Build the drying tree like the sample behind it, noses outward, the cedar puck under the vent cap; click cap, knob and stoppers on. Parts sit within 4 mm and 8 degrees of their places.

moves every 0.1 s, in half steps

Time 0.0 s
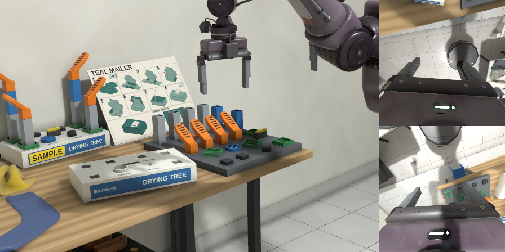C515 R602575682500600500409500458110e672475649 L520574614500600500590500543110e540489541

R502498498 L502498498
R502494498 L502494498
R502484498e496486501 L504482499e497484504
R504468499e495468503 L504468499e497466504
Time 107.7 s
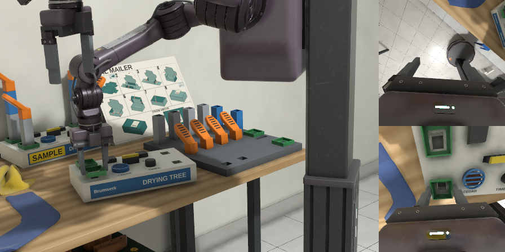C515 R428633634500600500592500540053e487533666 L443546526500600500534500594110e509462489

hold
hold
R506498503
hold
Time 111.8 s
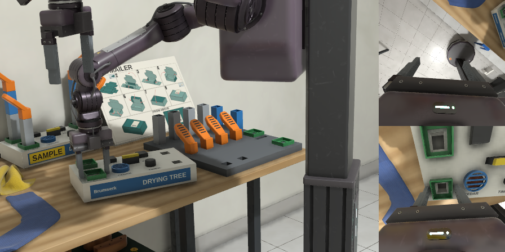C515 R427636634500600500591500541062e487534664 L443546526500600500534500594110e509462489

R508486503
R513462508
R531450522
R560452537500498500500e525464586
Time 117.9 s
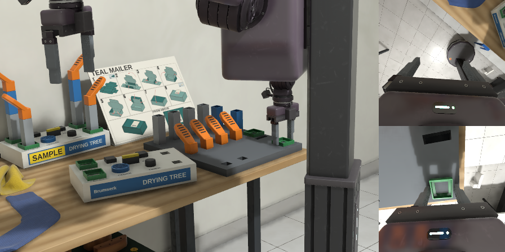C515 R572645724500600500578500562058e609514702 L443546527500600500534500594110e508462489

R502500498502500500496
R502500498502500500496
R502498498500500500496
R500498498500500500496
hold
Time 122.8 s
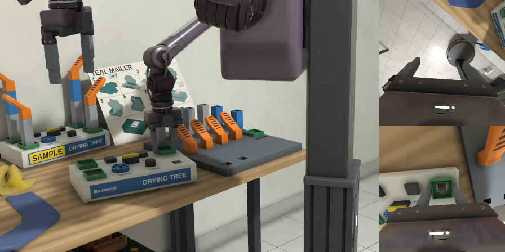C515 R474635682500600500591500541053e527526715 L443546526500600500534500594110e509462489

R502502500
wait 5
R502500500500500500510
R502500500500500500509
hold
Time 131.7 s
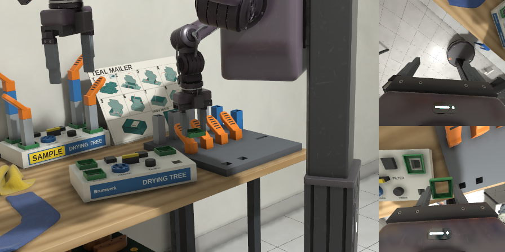C515 R498621679500600500589500546053e549522722 L443546526500600500534500594110e508462489

R443520412500506500500
R445528419500506502500
R462538440500506502500
R478544464
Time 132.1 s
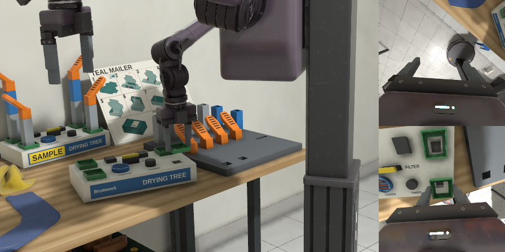C515 R485629660500600500591499541053e528529715 L443546526500600500534500594110e509462489

R491536484500502500500
R499524496
R502512500
hold
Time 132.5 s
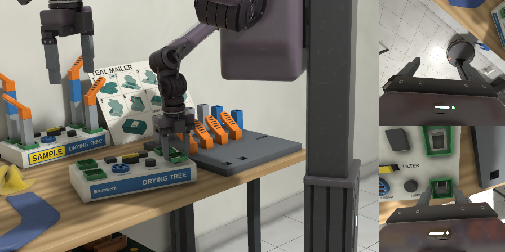C515 R484633659501600500591499541053e524532712 L443546526500600500534500594110e509462489

hold
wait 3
R503498505
hold
hold
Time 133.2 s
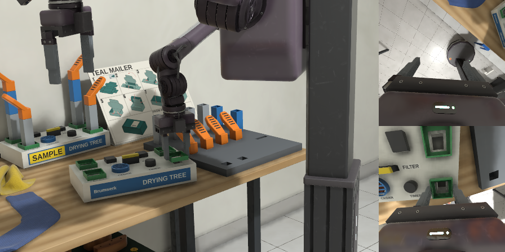C515 R484633660501600500591499541053e525532712 L443546526500600500534500594110e509462489

hold
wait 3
R502506498e494498499
R502512498e494500499
R502510498
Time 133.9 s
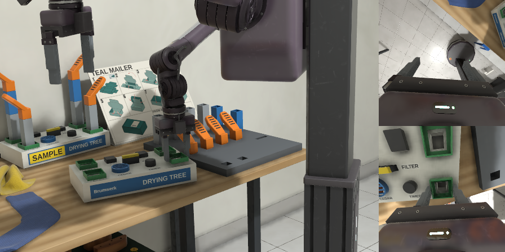C515 R484634660501600500591499541053e524532712 L443546526500600500534500594110e509462489

R504508501
R502504500
hold
R502500500
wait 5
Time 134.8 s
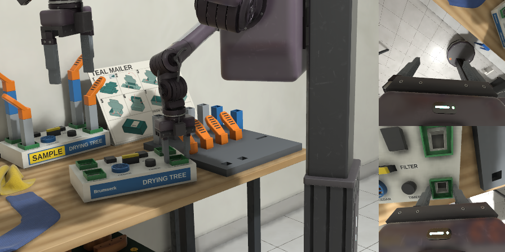C515 R484636659501600500591499541053e524533712 L443546526500600500534500594110e509462489

R502500500500500500510
R502500500500500500509
hold
hold
R501486504
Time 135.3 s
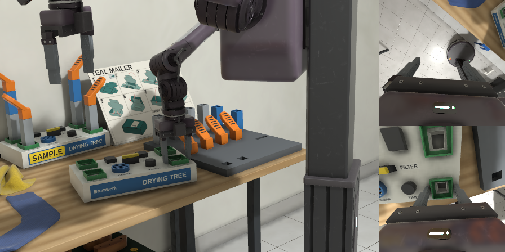C515 R484636659501600500591499541062e524533712 L443546526500600500534500594110e509462489

R500462510500498500500
R497446528500496500500
R490438555500492502500
R484444576498490500496
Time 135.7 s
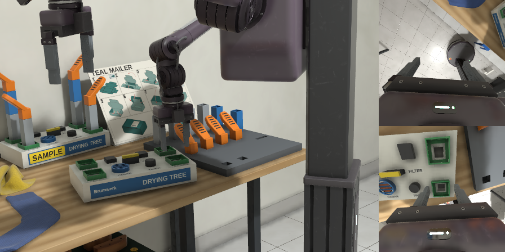C515 R483625666500600500590500544062e529527716 L443546526500600500534500594110e509462489

R482456590500490500500
R479466596500490500500
R480472598500490500500e530474512
R478474598500490500500
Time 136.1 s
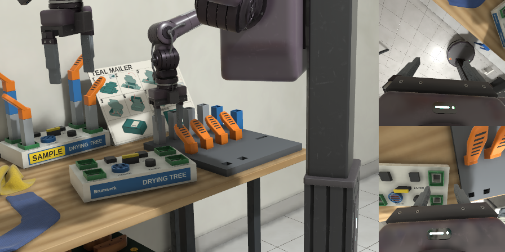C515 R479618684500600500587500550060e538520720 L443546526500600500534500594110e509462489

R478476598500488500496
R478478598502488500500
R480478598502490500496
R480478598500490500500
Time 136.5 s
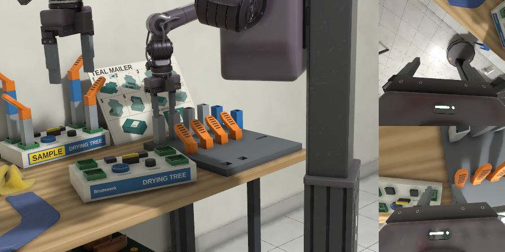C515 R473612709501600500581500558050e541518720 L443546526500600500534500594110e509462489

R478478600500490500496
R478486598502490500500
R480498598502490500497
R483512584502490500500e458498486
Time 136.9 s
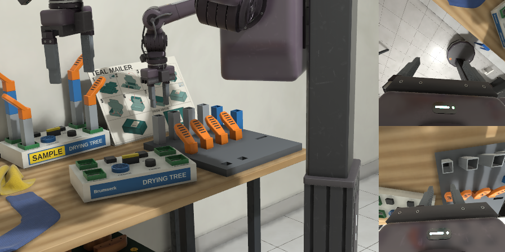C515 R468610731501600500577500564043e537517719 L443546527500600500534500594110e509462489

R487528559502492502500
R492532533
R500528512500498500500
R502516500
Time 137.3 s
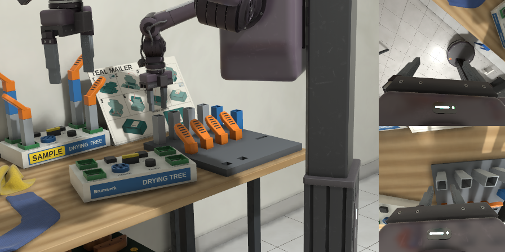C515 R466616741500600500574500567043e531519717 L443546527500600500534500594110e509462489

hold
hold
hold
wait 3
R501498496
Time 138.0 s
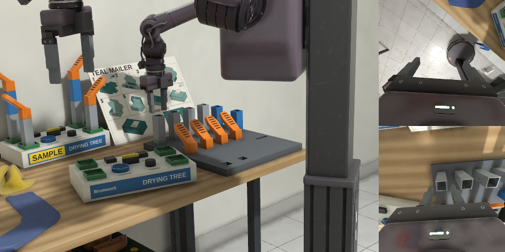C515 R466617740500600500574500567043e531519717 L443546527500600500534500594110e509462489

hold
hold
hold
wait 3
R502512498
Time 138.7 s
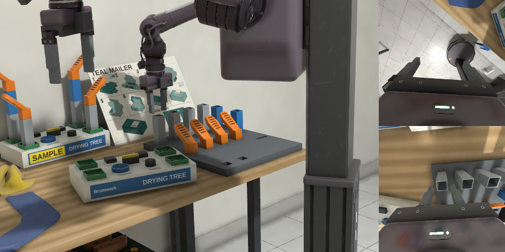C515 R466617740500600500574500567043e531519717 L443546527500600500534500594110e509462489

R502530498
R502546498
R502552498
R502544498
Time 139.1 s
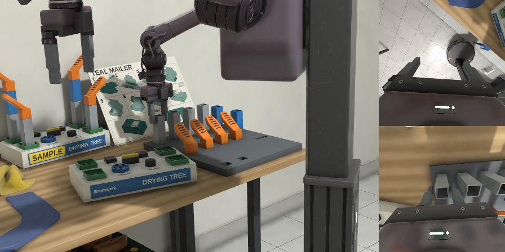C515 R466628740500600500574500567043e528524716 L443546527500600500534500594110e509462489

R502528498
R502512498
hold
hold
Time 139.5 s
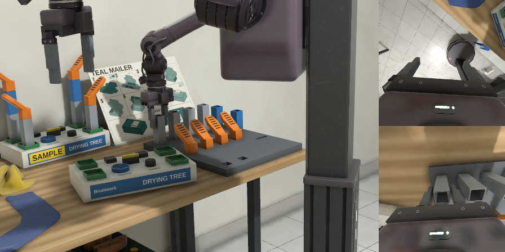C515 R466631740500600500574500567043e527526715 L443546526500600500534500594110e509462489

R502498498502500500460
R502498498502500500460
R502498500500500500460
hold
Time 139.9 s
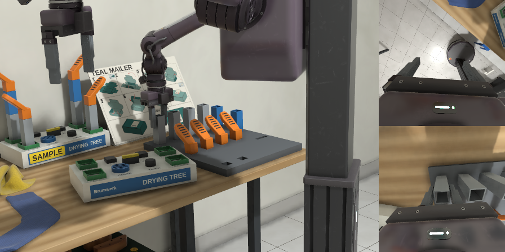C515 R466631740500600500574500567032e527526715 L443546527500600500534500594110e509462489

R502498498500500500462
hold
R502494498
R502472498
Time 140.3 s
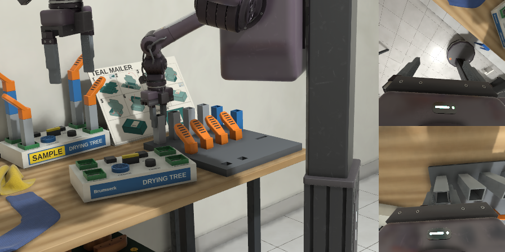C515 R466630740500600500574500567031e527526715 L443546527500600500534500594110e509462489

R502446498
R503422496
R499408492
R486418467500504500500
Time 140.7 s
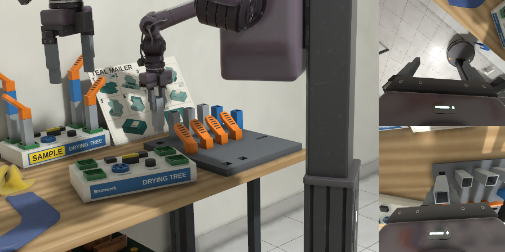C515 R465612739500600500574500567031e532518718 L443546527500600500534500594110e509462489

R466440439500508500500e479468494
R455466421500508498500e458472482
R451482412500508500500e451482477
R451492410500510500500e450488475 Le495502503
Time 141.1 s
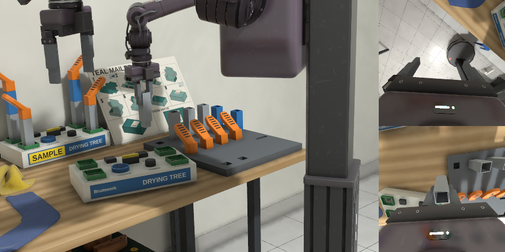C515 R455605721500600501579500562031e526513715 L443546526500600500534500594110e508461489

R451496412498510500500e444492470
R453496412498510500500e447500468
R451490412500510502500e444490461
R453496412500510500500e441494457
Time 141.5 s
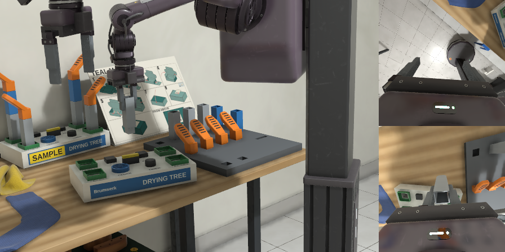C515 R444605702500600500583500555031e515511708 L443546526500600500534500594110e509463489

R449494410500510500500
R451496412500510500500
R453496412500510500500
R451494412500510502500e445500435
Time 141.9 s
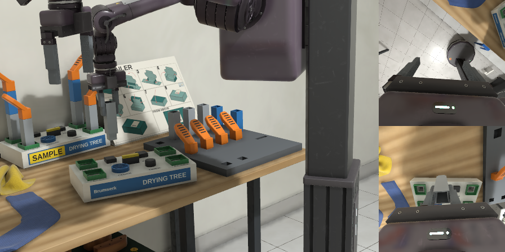C515 R432604682501600500587499549031e502512697 L443546526500600500534500594110e509462489

R453496412500508502500e444496425
R452494414500508500500e444502415
R454496417500508500500
R462504430500508502500
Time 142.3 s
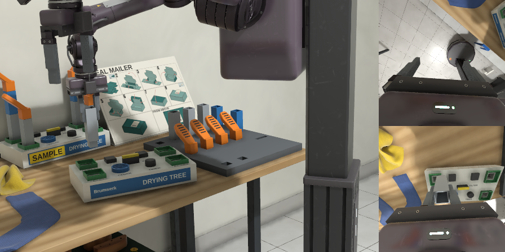C515 R421604663501600500590499543031e491512680 L443546526500600500534500594110e509462489

R473510448500506502500
R485512471
R496512489
R503508496
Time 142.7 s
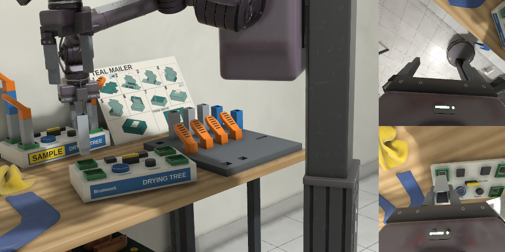C515 R417607657500600500591500541031e487515671 L443546526500600500534500594110e509462489

hold
hold
hold
R504498501500502500500
hold
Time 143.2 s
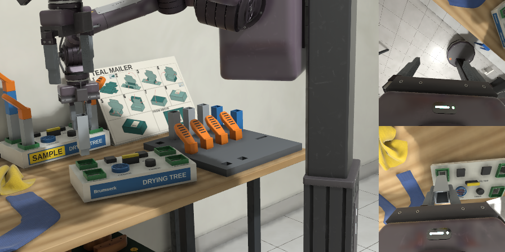C515 R417607657500600500591500541031e487515671 L443546526500600500534500594110e509462489

R506498503500500500500
hold
hold
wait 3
R506498501
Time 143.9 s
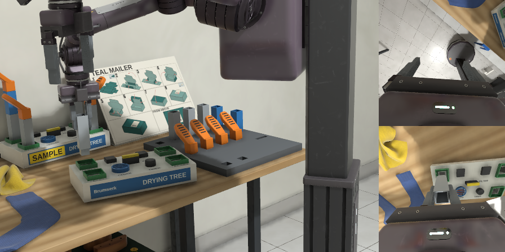C515 R417607657500600500591500541031e487515671 L443546526500600500534500594110e509462489

R508498503
hold
hold
hold
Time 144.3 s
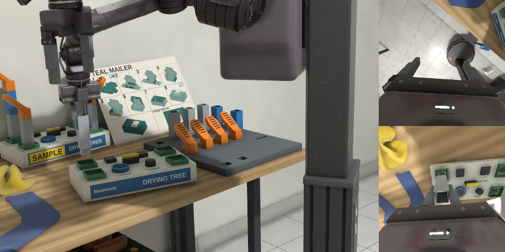C515 R417607657500600500591500541031e487515672 L443546526500600500534500594110e509462489

R504524501
R504548501
R504544501
R504524503
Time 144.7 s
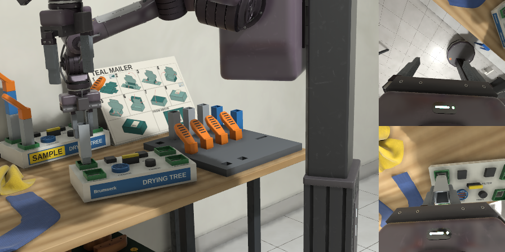C515 R417615657501600500591500541031e486520670 L443546526500600500534500594110e509462489

R506516503
R506516501
R504522501
R504530501
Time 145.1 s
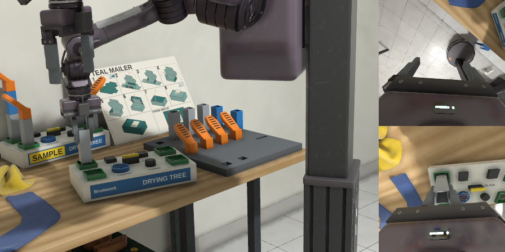C515 R417618657500600500591500541031e486522668 L443546526500600500534500594110e509462489

R506540501
R504544501
R504536501
hold
